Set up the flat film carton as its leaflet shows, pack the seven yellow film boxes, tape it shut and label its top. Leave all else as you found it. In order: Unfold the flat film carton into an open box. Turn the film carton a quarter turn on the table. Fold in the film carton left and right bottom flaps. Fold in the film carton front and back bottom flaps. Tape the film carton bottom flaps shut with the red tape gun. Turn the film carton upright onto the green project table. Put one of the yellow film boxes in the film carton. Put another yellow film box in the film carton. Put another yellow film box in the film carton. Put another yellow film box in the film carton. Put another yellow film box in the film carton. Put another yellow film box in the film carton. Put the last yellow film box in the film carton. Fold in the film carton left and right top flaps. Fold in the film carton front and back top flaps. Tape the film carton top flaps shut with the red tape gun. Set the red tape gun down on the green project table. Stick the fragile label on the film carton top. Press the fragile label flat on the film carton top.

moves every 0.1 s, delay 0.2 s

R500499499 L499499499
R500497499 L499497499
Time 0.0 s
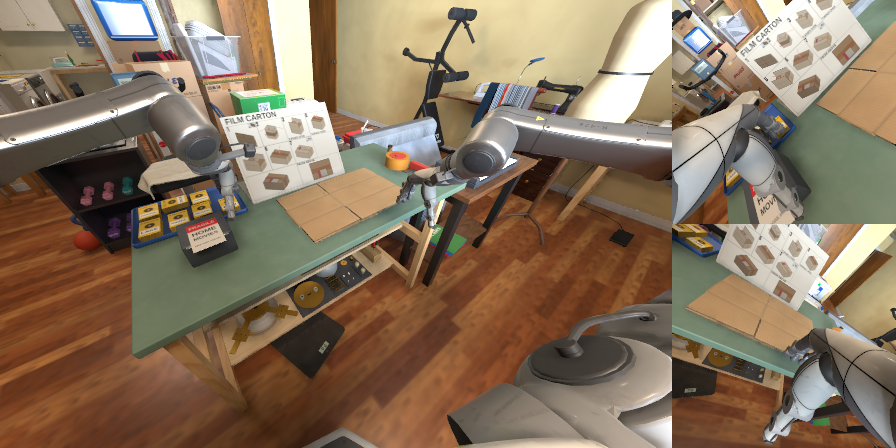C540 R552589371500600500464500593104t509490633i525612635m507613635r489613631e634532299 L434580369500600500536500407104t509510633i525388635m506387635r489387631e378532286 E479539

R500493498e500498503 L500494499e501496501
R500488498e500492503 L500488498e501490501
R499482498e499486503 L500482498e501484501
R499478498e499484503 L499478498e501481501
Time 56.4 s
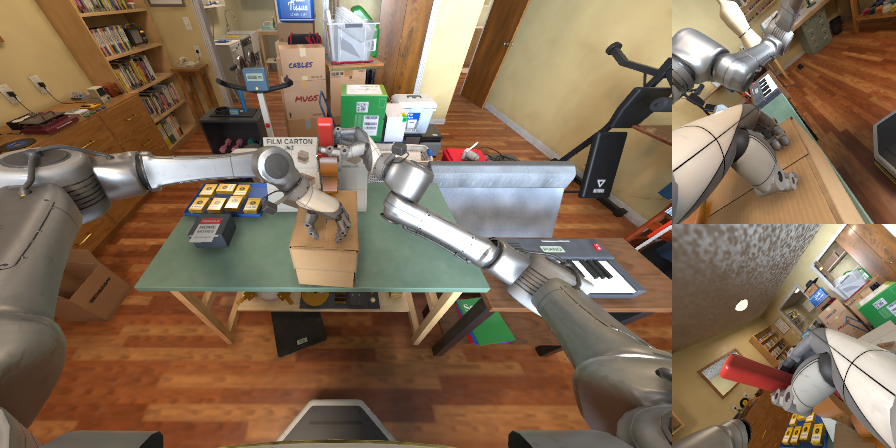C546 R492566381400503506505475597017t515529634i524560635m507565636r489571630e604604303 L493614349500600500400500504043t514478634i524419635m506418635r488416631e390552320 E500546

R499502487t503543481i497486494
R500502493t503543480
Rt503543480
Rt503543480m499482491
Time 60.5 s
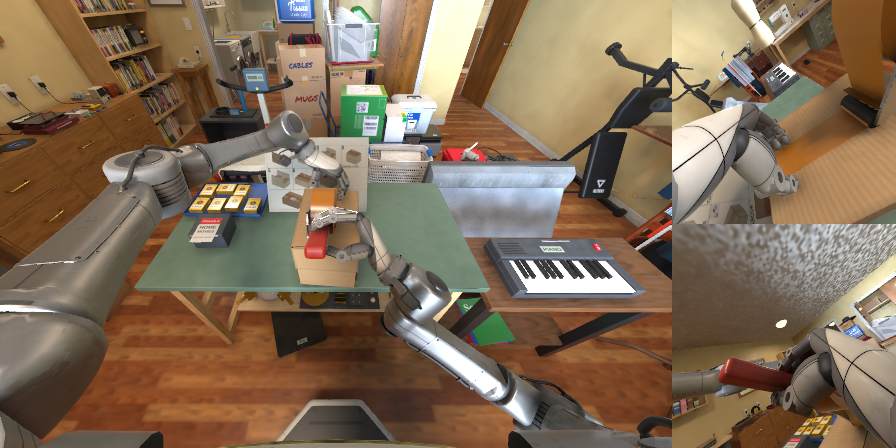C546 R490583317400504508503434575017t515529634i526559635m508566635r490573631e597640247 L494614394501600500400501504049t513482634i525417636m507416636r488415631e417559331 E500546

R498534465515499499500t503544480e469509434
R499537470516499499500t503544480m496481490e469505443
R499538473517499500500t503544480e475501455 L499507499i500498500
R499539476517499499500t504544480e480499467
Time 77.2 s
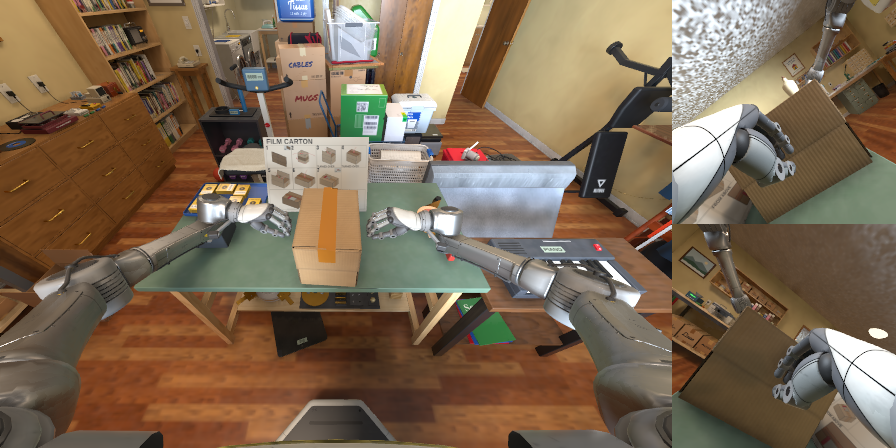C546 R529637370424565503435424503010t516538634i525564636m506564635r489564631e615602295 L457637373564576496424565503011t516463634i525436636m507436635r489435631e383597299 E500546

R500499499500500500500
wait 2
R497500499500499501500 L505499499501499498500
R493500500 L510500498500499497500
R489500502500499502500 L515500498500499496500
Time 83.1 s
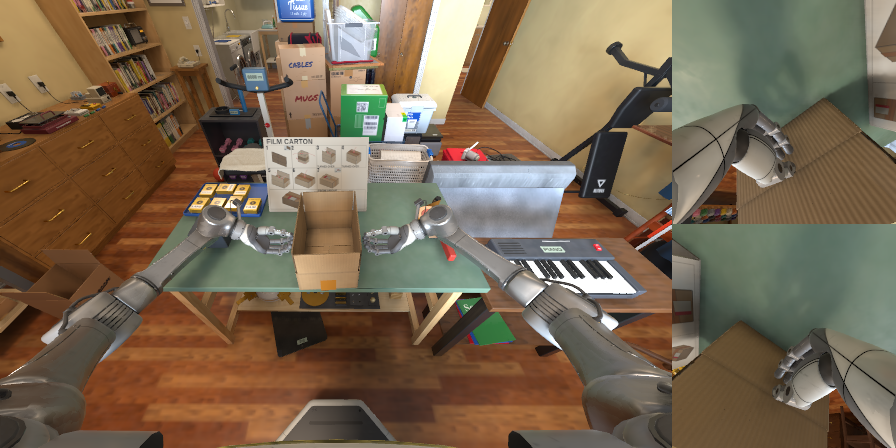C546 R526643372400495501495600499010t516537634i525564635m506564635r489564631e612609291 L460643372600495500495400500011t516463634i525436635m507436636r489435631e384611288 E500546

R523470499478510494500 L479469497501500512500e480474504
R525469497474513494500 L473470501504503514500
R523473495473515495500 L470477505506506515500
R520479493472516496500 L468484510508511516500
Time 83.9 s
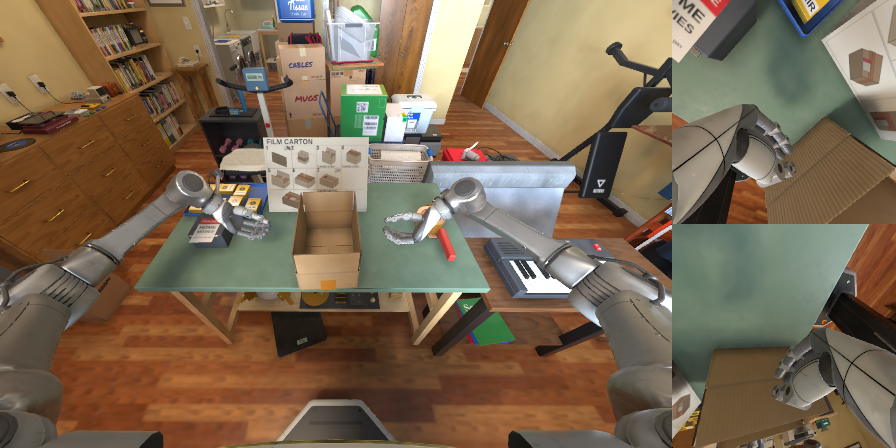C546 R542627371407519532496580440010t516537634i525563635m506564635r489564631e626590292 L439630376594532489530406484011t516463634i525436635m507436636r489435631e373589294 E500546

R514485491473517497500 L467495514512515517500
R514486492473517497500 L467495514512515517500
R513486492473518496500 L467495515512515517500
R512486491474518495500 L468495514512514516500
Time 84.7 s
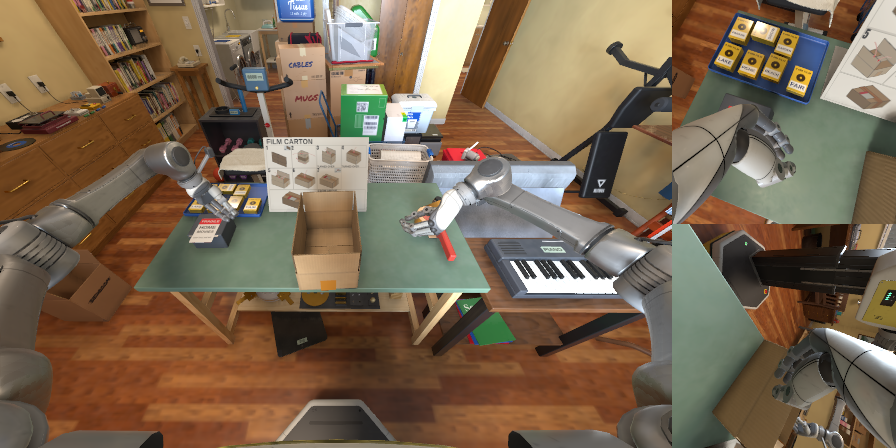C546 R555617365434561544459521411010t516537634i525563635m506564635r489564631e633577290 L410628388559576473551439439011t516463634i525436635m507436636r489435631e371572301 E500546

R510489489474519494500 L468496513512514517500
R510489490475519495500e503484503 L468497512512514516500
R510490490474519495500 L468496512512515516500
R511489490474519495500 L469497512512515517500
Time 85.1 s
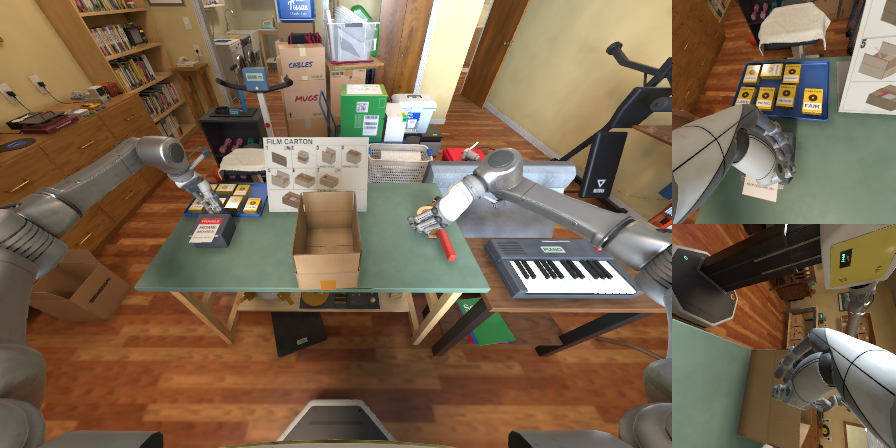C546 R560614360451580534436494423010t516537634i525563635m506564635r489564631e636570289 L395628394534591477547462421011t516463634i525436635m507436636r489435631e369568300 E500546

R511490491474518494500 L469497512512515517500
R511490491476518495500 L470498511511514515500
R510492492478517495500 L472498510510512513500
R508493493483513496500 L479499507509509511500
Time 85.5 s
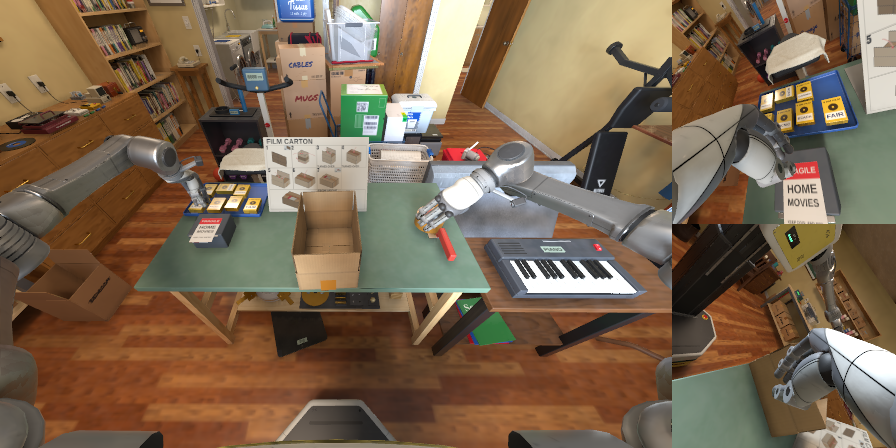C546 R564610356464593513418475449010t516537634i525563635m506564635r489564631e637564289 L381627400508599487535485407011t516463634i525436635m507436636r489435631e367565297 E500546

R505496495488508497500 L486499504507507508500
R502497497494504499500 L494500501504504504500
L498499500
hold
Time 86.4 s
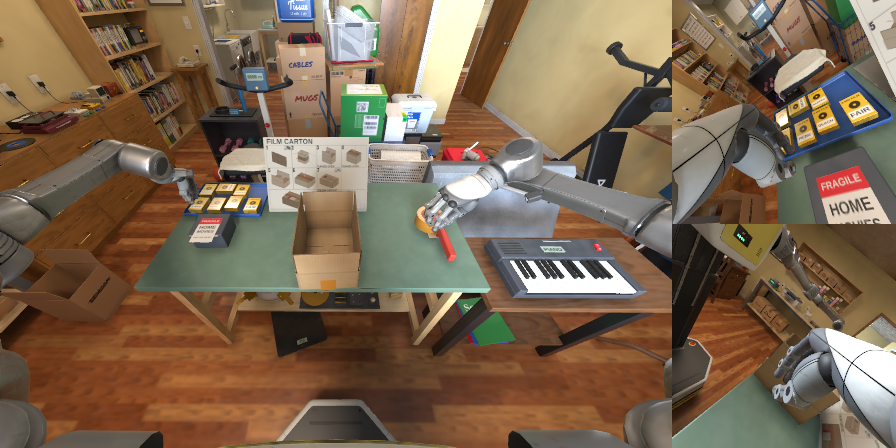C546 R568608353470595497409470470010t516537634i525563635m506564635r489564631e638562288 L372627404493600498523500403012t516464634i525434636m507437635r489435631e365565295 E500546

Lt494539498i496462497m500512454r501520454
Lt496529496i494475495m501501464r501509456
Li495489496m501497482r500498473
Lr500498488
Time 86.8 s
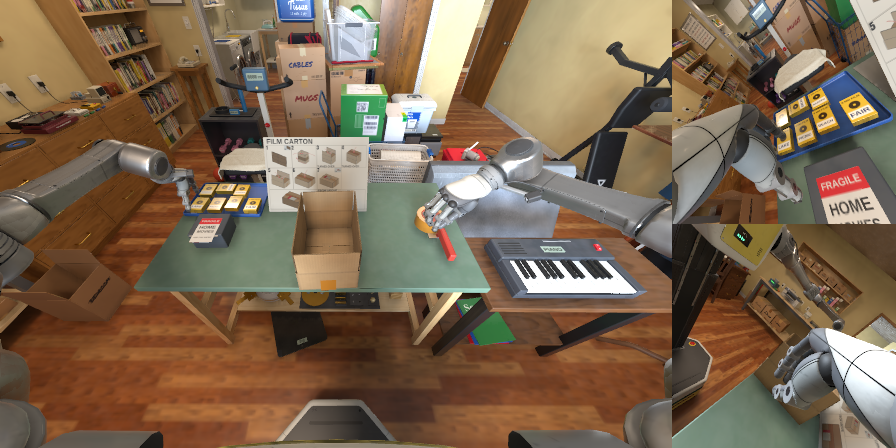C546 R568608353470595497409470470010t516537634i525563635m506564635r489564631e638562288 L372627404493600498523500403065t510504635i520393636m506454586r489459585e365565295 E500546

Lr500499495
Li500499500r500500497
B501501499
B505508495
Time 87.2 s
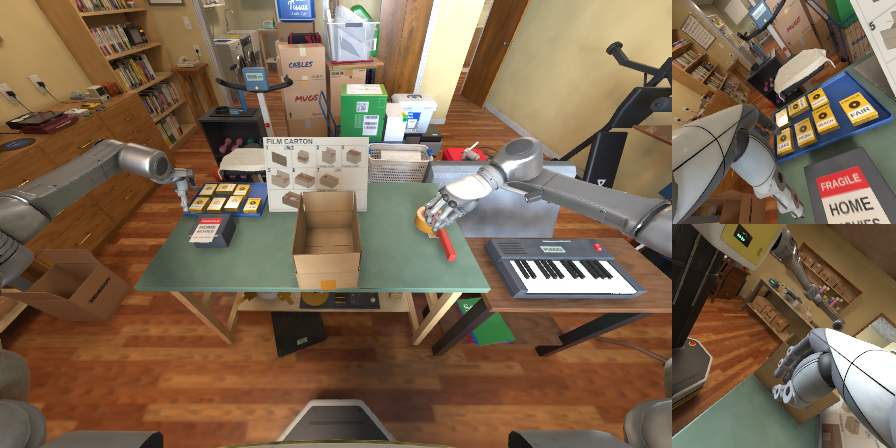C546 R568608353470595497409470470010t516537634i525563635m506564635r489564631e638562288 L372627404493600498523500403074t509510633i516388634m506453581r489457572e365565295 E500546

L500499499 B512519489
B519531481
B526540475
B531548470
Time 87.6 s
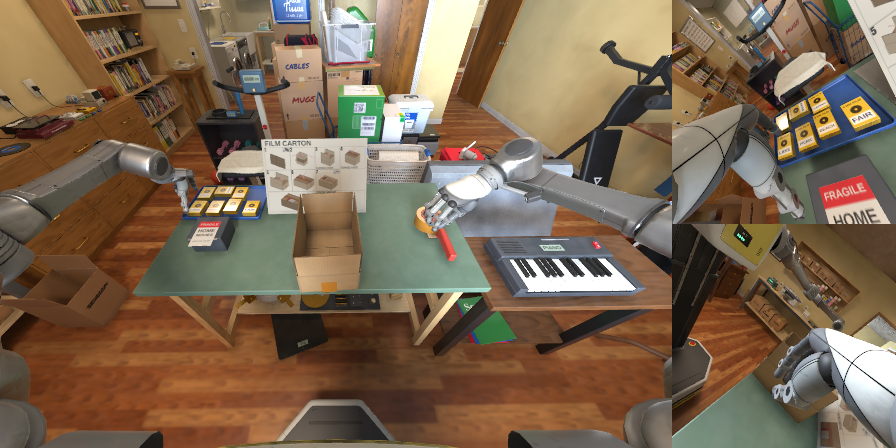C546 R567608354469595497409470470010t516537634i525563635m506564635r489564631e636562290 L371626405492600499523500403074t509510633i516388634m506453581r489457572e363565296 E500546

B534553467
B535554465
B534552466
B531548469
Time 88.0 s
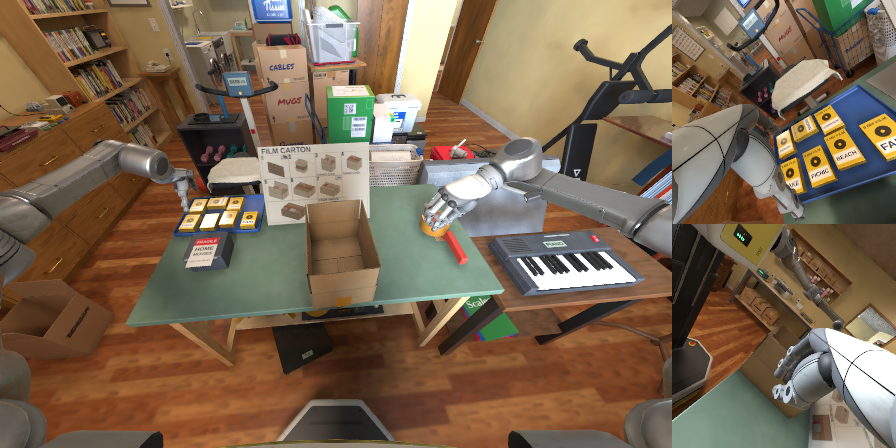C546 R568608354470595497409471470010t516537634i525563635m506564635r489564631e639562289 L372627404493600498523500403074t509510633i516388634m506453581r489457572e365565295 E500546

B527542474
B520532480
B513520487
B505509494
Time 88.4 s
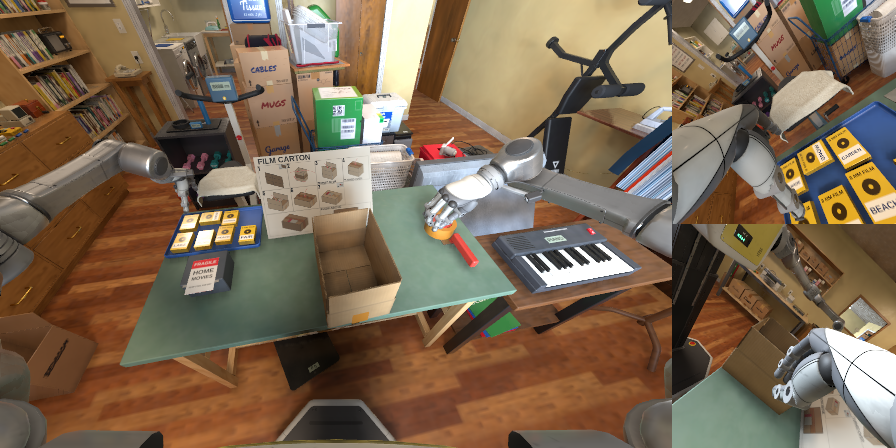C546 R568608353470595497409471470010t516537634i525563635m506564635r489564631e640562287 L373627404493600498523500403074t509510633i516388634m506453581r489457572e366565294 E500546

hold
hold
hold
hold
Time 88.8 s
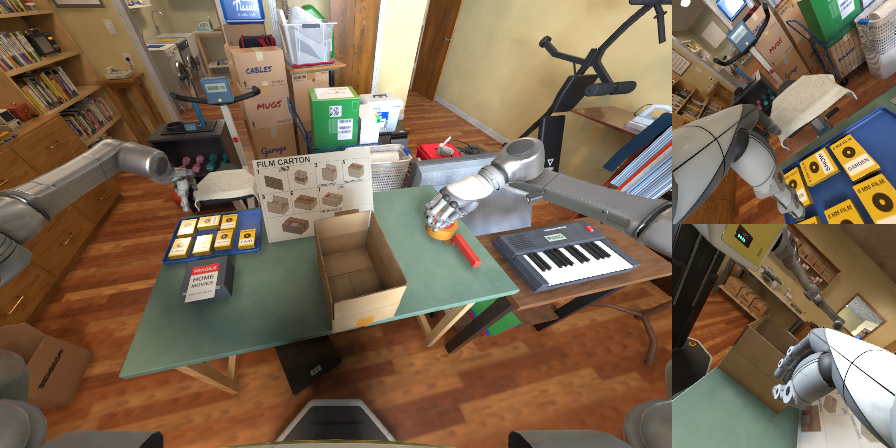C546 R568608353470595497409470470010t516537634i525563635m506564635r489564631e638562288 L372626404492600498523500403074t509510633i516388634m506453581r489457572e364565295 E500546

hold
hold
hold
hold
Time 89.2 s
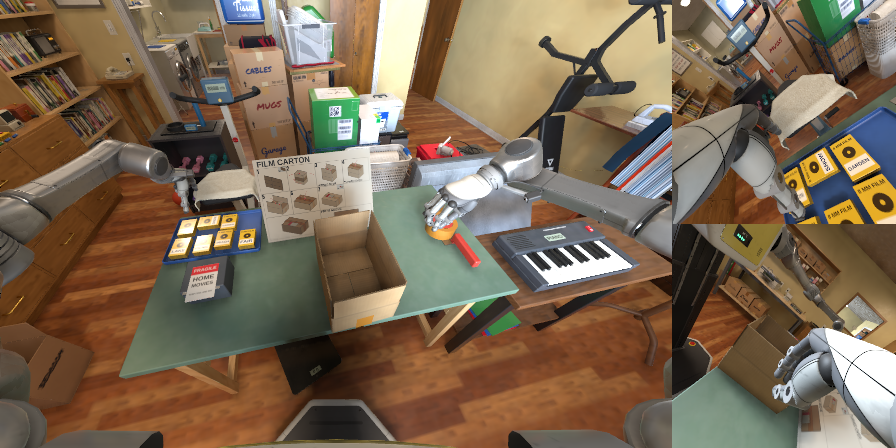C546 R568608353470595497409470470010t516537634i525563635m506564635r489564631e638562288 L372627404493600498523500403074t509510633i516388634m506453581r489457572e365565295 E500546

hold
hold
hold
hold
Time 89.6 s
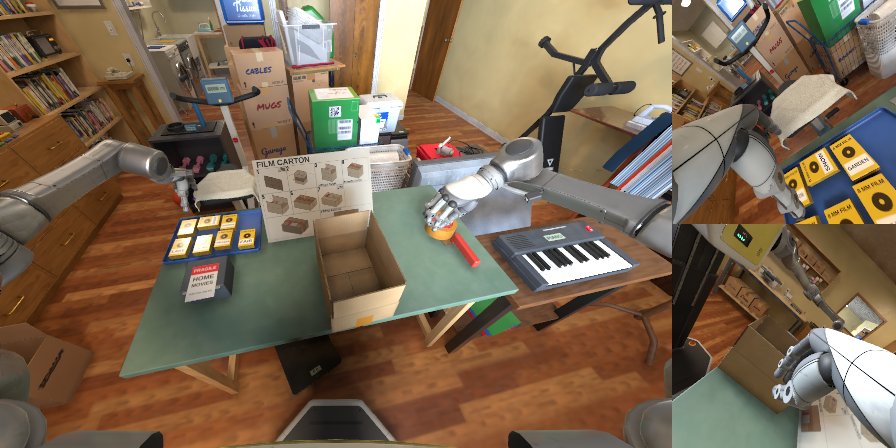C546 R568608353470595497409470470010t516537634i525563635m506564635r489564631e638562288 L372627404493600498523500403074t509510633i516388634m506453581r489457572e365565295 E500546

hold
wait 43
L500499497t501498501i500503501
L497502491t501494501i500508501
L492506482500501499500t501493501
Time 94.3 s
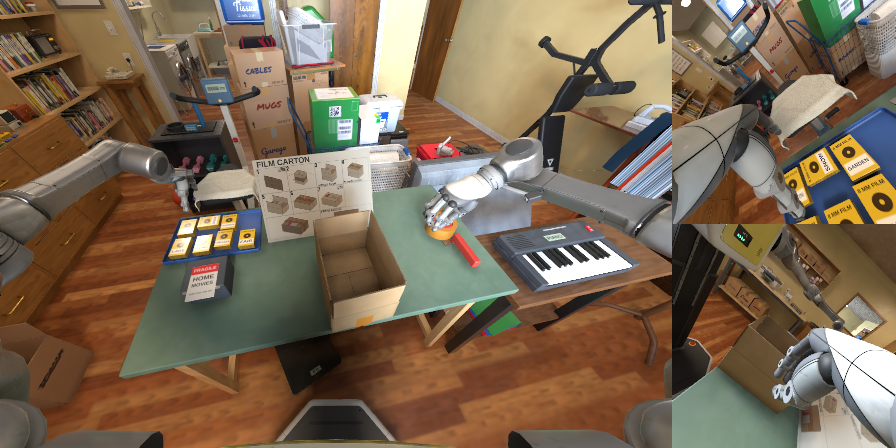C546 R568608353470595497409470470010t516537634i525563635m506564635r489564631e638562288 L372627404493600498523500403073t509510633i516388634m506453581r489457572e365565295 E500546

L485511469500502498500t501497500i500505500
L479516458501503497500
L476518452501503497500
L477518453500503497500
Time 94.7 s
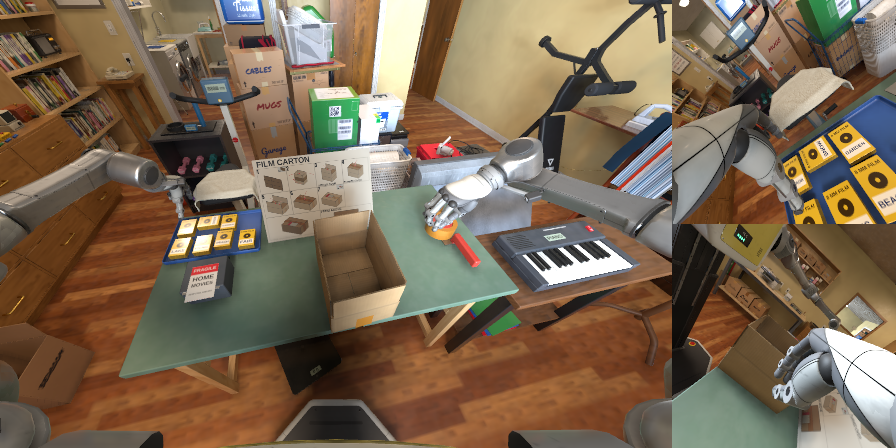C546 R568608353470595497409470470010t516537634i525563635m506564635r489564631e638562288 L367631393494600499521500402064t510505634i517397635m506453581r489457572e357565284 E500546

L482514463500503498500t499495501i500510501m500500499r500500499
L489510475500502498500t500499500i499500500r501500500
L495504487t501497500i500498500r501500500
Lt500492501i500505501m500500499r500500499
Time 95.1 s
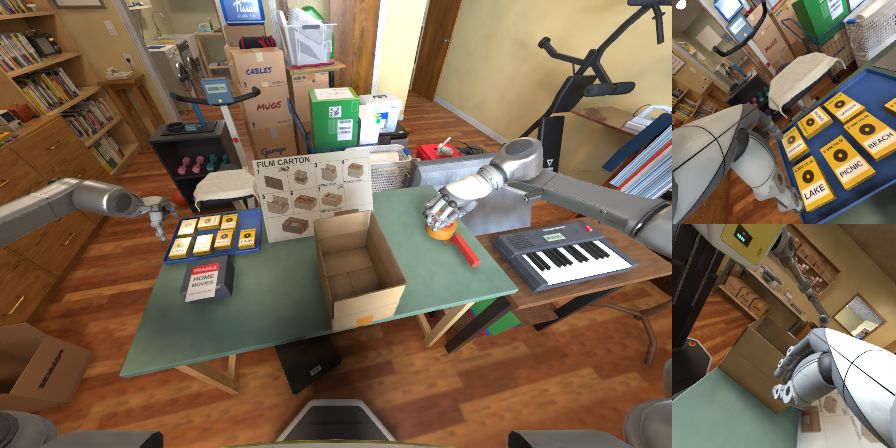C546 R568608354470595497409470470010t516537634i525563635m506564635r489564631e638562289 L359637378497600500517500401059t510502635i516402636m506453580r489457571e351564271 E500546

Lt500483502i501518501m500500496r499500497
Lt500502499i500497499m500500501r499500500
Lt499503499i500495499m500500502r500500501
Lt499509498i500487499
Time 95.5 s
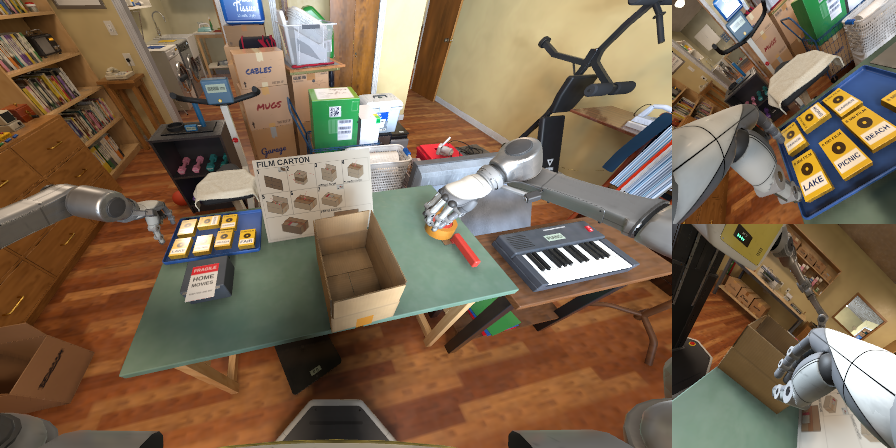C546 R568608354470595497409470470010t516537634i525563635m506564635r489564631e638562289 L359638377498600500517500401045t511492636i517410637m507453578r489457569e350563270 E500546

L501499499m500500501r500500501
hold
hold
hold
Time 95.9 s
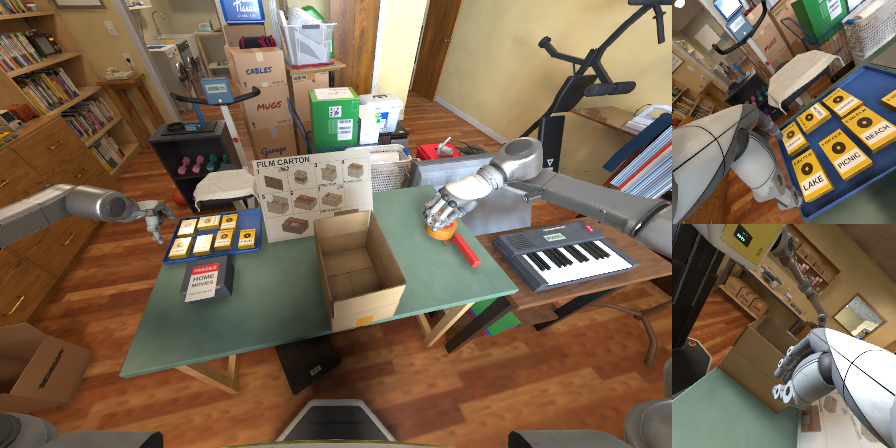C546 R568608354470595497409470470010t516537634i525563635m506564635r489564631e638562289 L359638377498600500517500401060t510501634i517397636m506453580r489457571e350563270 E500546

L509498501501500497500
L519498503501500493500
L531499506502499488500
L537499508503499485500
L534499507503499487500
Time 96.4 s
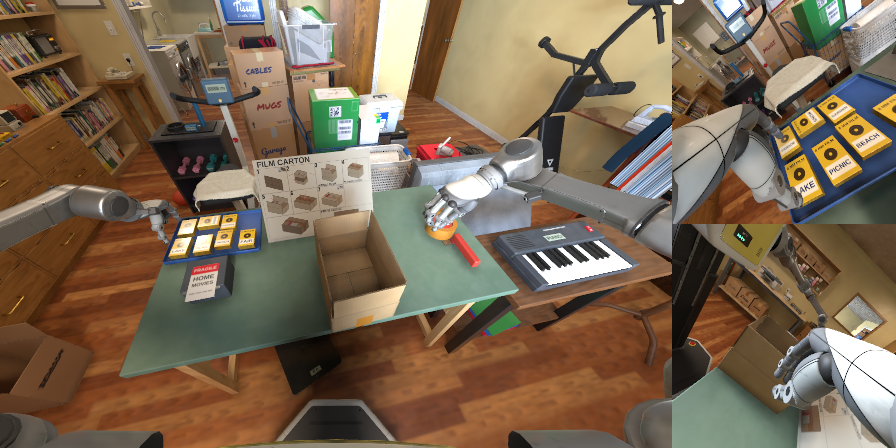C546 R568608354470595497409470470010t516537634i525563635m506564635r489564631e638562289 L366638379507600501517500402060t510501634i517397636m506453580r489457571e351565271 E500546

L525499504502500490500
L513499502
L505500500
hold
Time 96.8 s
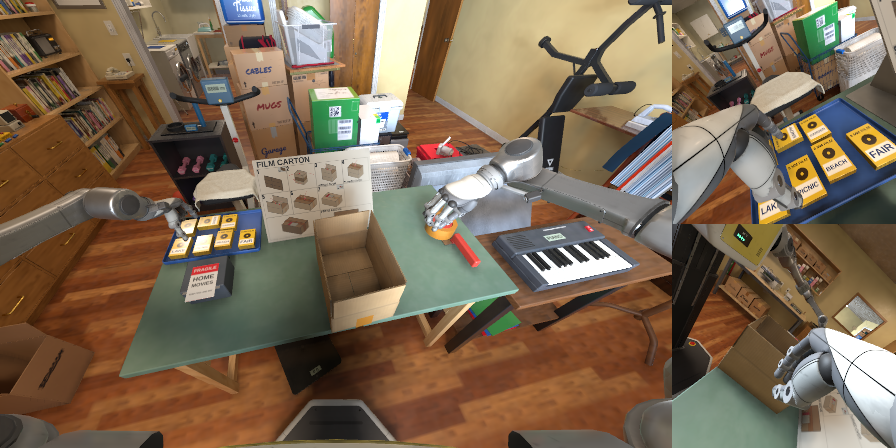C546 R568608354470595497409470470010t516537634i525563635m506564635r489564631e638562289 L377638381521598504518500402060t510501634i517397636m506453580r489457571e352569272 E500546

hold
L500506499
L501515499
L501528499500499500500
L501536499
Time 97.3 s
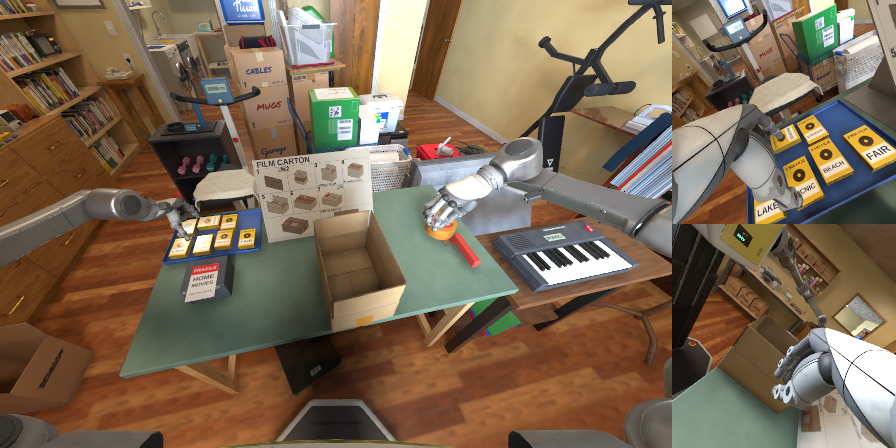C546 R568608354470595497409470470010t516537634i525563635m506564635r489564631e638562289 L378640382521598504518500402060t510501634i517397636m506453580r489457571e353571272 E500546

L501537499
L501532498
L500523498
L500516498
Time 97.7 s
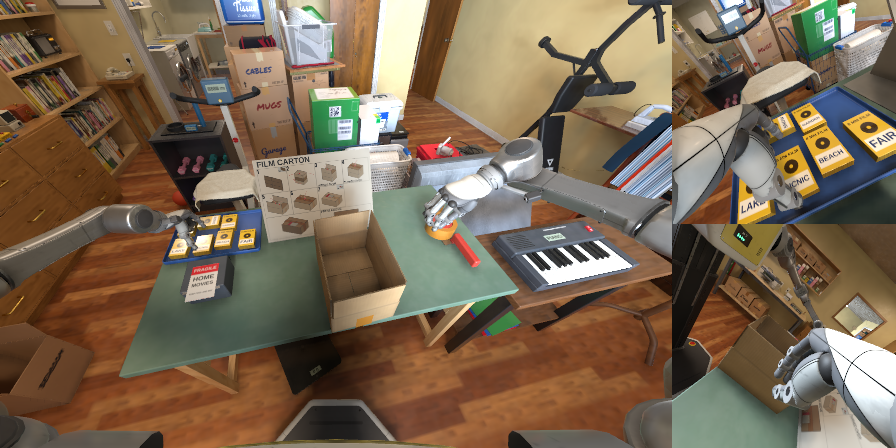C546 R568608354470595497409470470010t516537634i525563635m506564635r489564631e638562289 L378654382521598504519500402060t510501634i517397636m506453580r489457571e356579274 E500546

L501508499
L501503499
L500499499t500501500
Lt500499500
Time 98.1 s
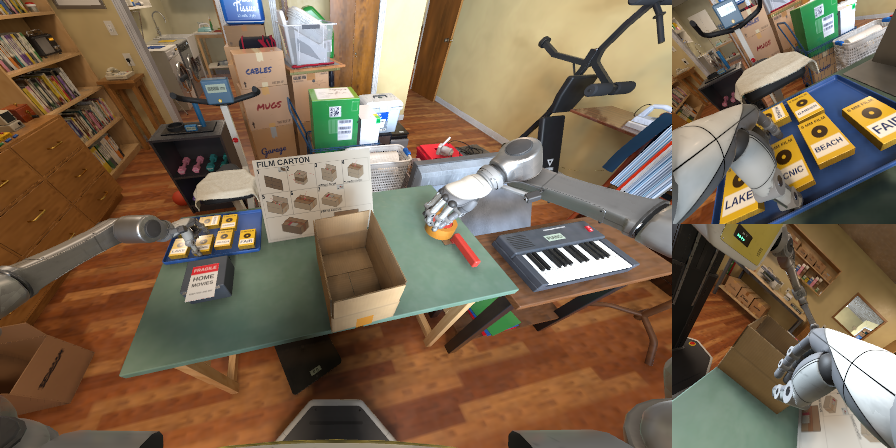C546 R568608354470595497409470470010t516537634i525563635m506564635r489564631e638562289 L378660381521598504518500402060t510501634i517397636m506453580r489457571e357582274 E500546

L500499499t501496500i500503500
hold
Lt501496500i500503500
L500499499t501496500i500503500
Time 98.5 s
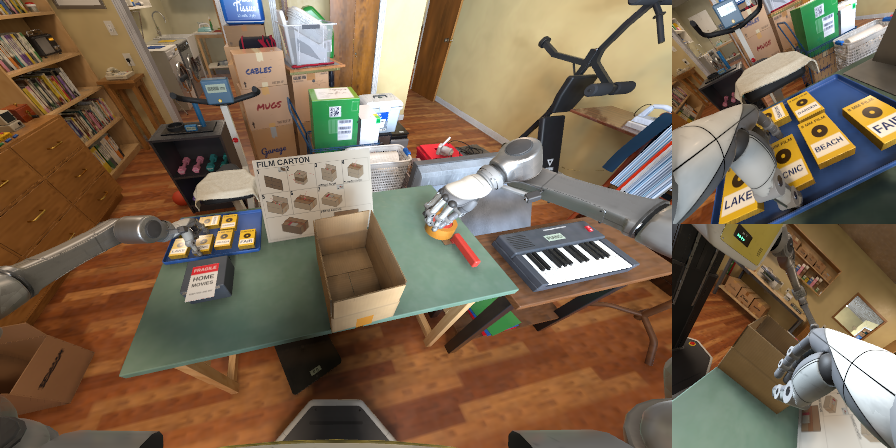C546 R568608354470595497409470470010t516537634i525563635m506564635r489564631e638562289 L378660381521598504519500402055t511497634i517399636m506453580r489457571e357582274 E500546

Lt501496500
Lt500501500i500499500
Lt500495500i500504500m500500499r500500499
Lt500490500i500510500m500500496r500500497
Lt500484500i500514501
Lt500485500m500500497r500500497
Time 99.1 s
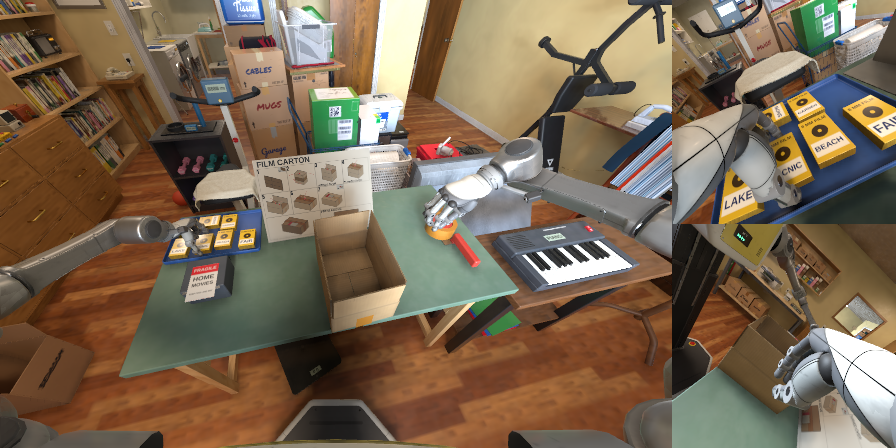C546 R568608354470595497409470470010t516537634i525563635m506564635r489564631e638562289 L378660381521598504519500402051t511495634i517401636m506453580r489457571e357582274 E500546

Lt501484499i501515500m500500497r500500497
Lt501485499m500500497r500500497
L501498499t500485499m500500497r500500497
L501495499t500484499i500515500m500500497r500499497
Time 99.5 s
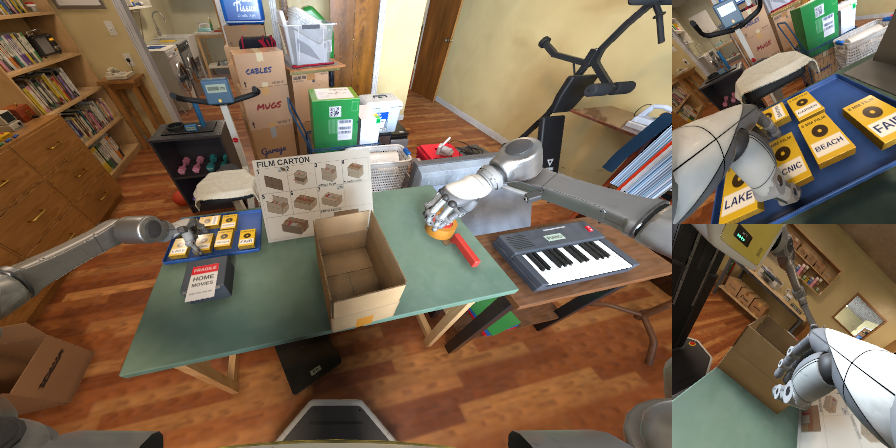C546 R568608354470595497409470470010t516537634i525563635m506564635r489564631e638562289 L378660381521598504519500402049t511493634i517402636m507453575r489457567e357582274 E500546

L500487499t500484499m500500497r500499497
L500478499t500484499m500500497r500499497
L501466499t500484499m500500497
L501458499t500484500m500499497r500499498
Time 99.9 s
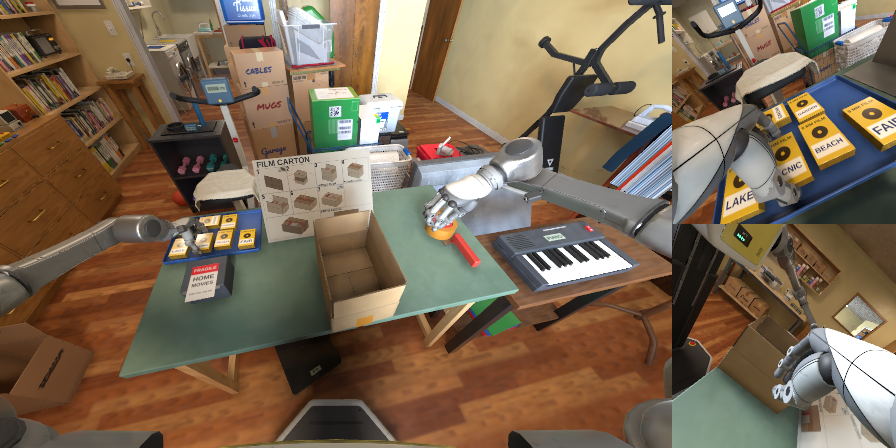C546 R568608354470595497409470470010t516537634i525563635m506564635r489564631e638562289 L378657381521598504519500402050t511493634i517402636m507453571r489456563e356579273 E500546

L501460499t500484500
L500471499t500484500r500498499
L500485499t500484499
Lt500484499
